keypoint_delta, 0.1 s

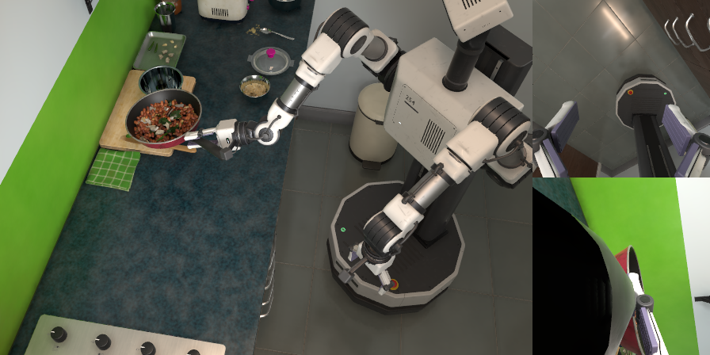R -200 1142 897, -96 26 5, -24 -92 31, 15. L 251 1196 526, 0 100 0, -58 0 81, 96. Camera 1384, 0 83 56, 100 0 0

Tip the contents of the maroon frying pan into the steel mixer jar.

R500449533508510517512538512 L501500500499500500499500500
